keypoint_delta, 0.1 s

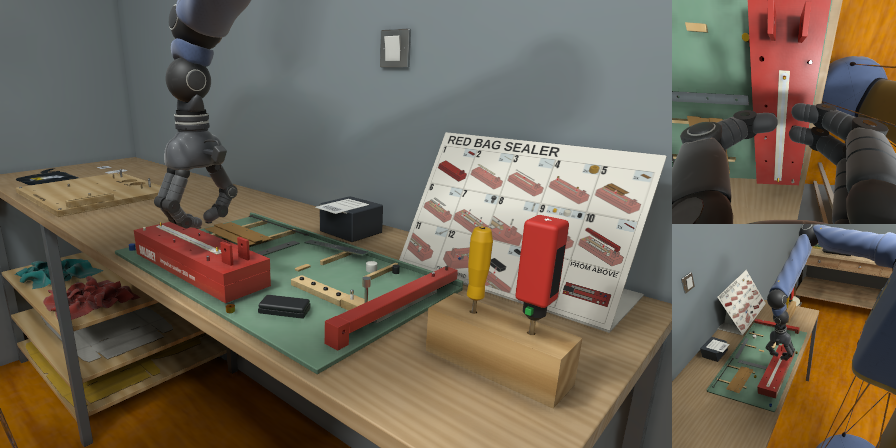R -258 288 916, 0 100 0, -70 0 -72, 15, tips 0 -19 159, 15 18 160, -15 17 160. Camera 406, 0 30 95, 100 0 0

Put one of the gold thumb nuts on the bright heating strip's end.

R513487472508500507495501496t500496499i500504499m500504500
